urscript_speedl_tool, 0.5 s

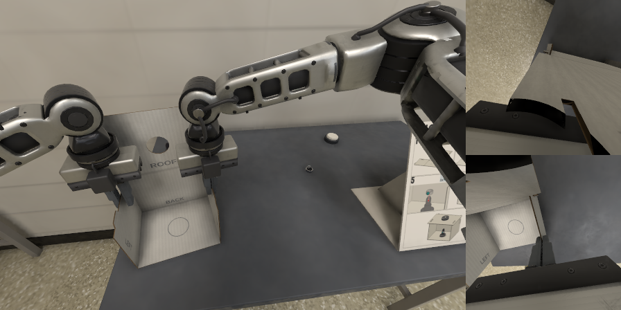R -50 334 284, 0 100 0, 95 0 30, 1. L -232 334 249, -2 100 -1, 95 2 30, 11. Base. Head -17 40. Camera 466, 0 64 77, 100 0 0

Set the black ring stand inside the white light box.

speedl(in_tool([-0.002, 0.017, -0.060, 0.00, -0.01, 0.14]), a=5) # right
rq_move(195) # right
speedl(in_tool([-0.006, -0.031, -0.057, -0.02, 0.01, 0.01]), a=5) # left
rq_move(196) # left
set_base([0.000, 0.000, 0.000])
set_head([0.00, 0.00])
